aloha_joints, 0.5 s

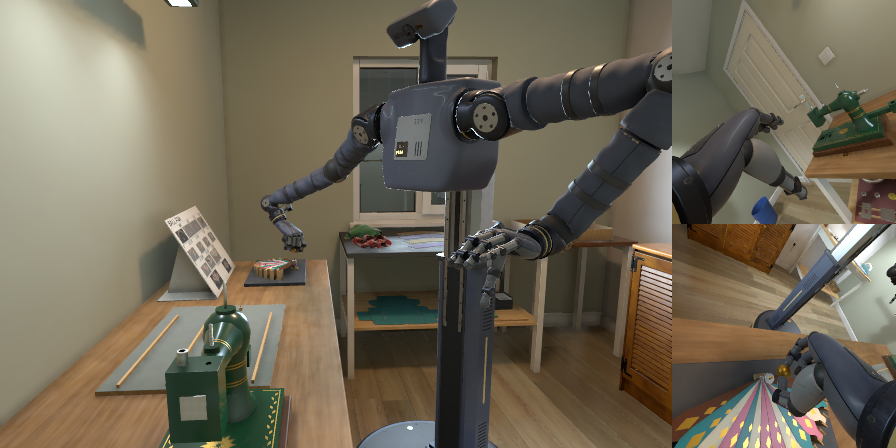R joints -30 61 21 52 88 -101 -164, 127 -649 83, 0 0 -100, -42 91 0, 7, tips 17 31 106, 18 62 108, 7 44 64, -10 42 58, -22 41 52. L joints -14 98 -65 132 -77 -77 145, 337 379 252, 72 0 -70, -70 0 -72, 96, tips 15 12 123, 21 -106 124, 4 -106 125, -13 -107 122, -28 -104 102. Torso joints 810. Base. Camera 900 829 459, -54 -83 -16, -83 55 -1
[-0.241, 1.713, -1.141, 2.307, -1.343, -1.352, 2.524, 1.00, 0.015, 0.012, 0.123, 0.021, -0.106, 0.124, 0.004, -0.106, 0.125, -0.013, -0.107, 0.122, -0.028, -0.104, 0.102, -0.526, 1.070, 0.365, 0.914, 1.528, -1.770, -2.858, 0.08, 0.017, 0.031, 0.106, 0.018, 0.062, 0.108, 0.007, 0.044, 0.064, -0.010, 0.042, 0.058, -0.022, 0.041, 0.052, 0.810, 0.000, 0.000, 0.000]

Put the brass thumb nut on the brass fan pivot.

[-0.241, 1.713, -1.141, 2.307, -1.343, -1.352, 2.524, 1.00, 0.015, 0.012, 0.123, 0.021, -0.106, 0.124, 0.004, -0.106, 0.125, -0.013, -0.107, 0.122, -0.028, -0.104, 0.102, -0.462, 1.064, 0.312, 0.854, 1.506, -1.760, -2.888, 0.00, 0.017, 0.033, 0.105, 0.019, 0.057, 0.105, 0.007, 0.045, 0.064, -0.010, 0.043, 0.058, -0.021, 0.041, 0.052, 0.810, 0.000, 0.000, 0.000]
